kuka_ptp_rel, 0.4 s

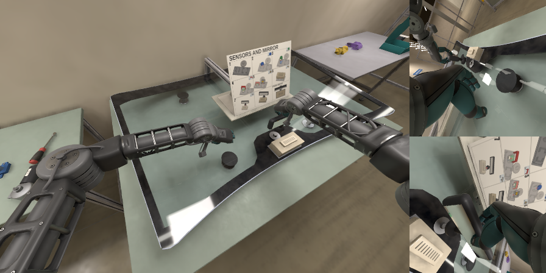R joints 100 35 -114 61 72 -47 -9, 766 -368 1074, 19 -62 -76, 83 51 -21, 22, tips 15 28 124, 21 66 125, 4 66 125, -13 65 122. L joints 82 22 -93 84 -110 41 161, 623 -45 1018, 42 7 -90, -18 98 -1, 51, tips 15 -14 124, 21 -79 125, 4 -80 126, -13 -80 122. Torso joints 413. Base. Camera 234 6 1569, 60 5 -80, 8 -100 0

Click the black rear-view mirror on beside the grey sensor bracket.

R: PTP_REL {A1 -3.09, A2 -0.72, A3 0.17, A4 -1.79, A5 -1.51, A6 2.50, A7 0.84}
R: GRIP(6.9)
L: PTP_REL {A1 -0.01, A2 -0.06, A3 0.01, A4 -0.07, A5 0.00, A6 -0.02, A7 -0.01}
L: GRIP(50.3)
